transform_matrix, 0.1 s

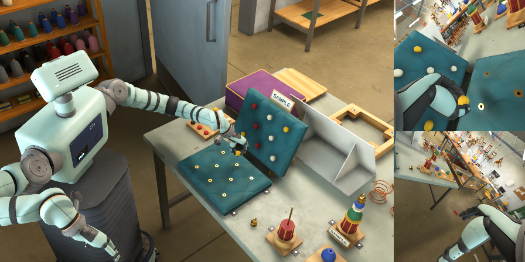R 403 -354 312, 0 0 -100, 100 0 0, 81, tips 13 -10 103, 18 89 104, 3 90 105. L 575 358 97, 0 0 -100, -92 -40 0, 18, tips 12 -23 104, 17 -54 105, 3 -54 105. Base. Camera 863 -737 1255, -30 67 -68, 92 40 -1
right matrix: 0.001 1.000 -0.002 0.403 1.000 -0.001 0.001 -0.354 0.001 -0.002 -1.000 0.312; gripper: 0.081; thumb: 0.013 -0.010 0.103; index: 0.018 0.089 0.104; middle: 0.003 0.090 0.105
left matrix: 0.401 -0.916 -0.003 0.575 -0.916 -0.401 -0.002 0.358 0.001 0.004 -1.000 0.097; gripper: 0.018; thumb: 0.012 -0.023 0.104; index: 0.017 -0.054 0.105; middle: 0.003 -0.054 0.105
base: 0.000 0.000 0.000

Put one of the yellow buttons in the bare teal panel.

right matrix: 0.001 1.000 -0.002 0.403 1.000 -0.001 0.003 -0.354 0.003 -0.002 -1.000 0.312
left matrix: 0.344 -0.939 0.004 0.617 -0.939 -0.344 0.002 0.329 0.000 -0.004 -1.000 0.095; gripper: 0.003; thumb: 0.013 -0.032 0.102; index: 0.017 -0.048 0.103; middle: 0.003 -0.051 0.104
